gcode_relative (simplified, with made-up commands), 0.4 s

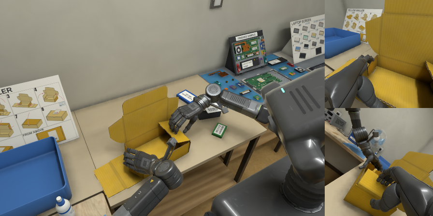R 509 -84 872, -6 49 -87, -10 86 50, 51, tips 15 13 124, 21 79 125, 4 79 125, -12 81 122, -28 82 109. L 480 89 830, 53 -40 -75, -68 -73 -10, 96, tips 15 37 105, 21 -130 107, 4 -131 108, -12 -131 105, -31 -124 84. Base. Camera -29 321 1566, 66 -38 -65, -48 -88 2

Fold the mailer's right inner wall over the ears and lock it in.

T1 G91 G1 X-0.8 Y10.3 Z-26.4 A-10.6 B-1.2 C0.1 S32.5
T1 M100 (thumb) 1.1 16.7 -2.0
T1 M100 (index) 0.0 -10.3 -1.0
T1 M100 (middle) 1.0 -3.8 -0.7
T1 M100 (ring) 0.1 -6.7 0.1
T1 M100 (little) 0.0 -6.1 0.0
T2 M100 (index) 1.0 -0.6 -0.2
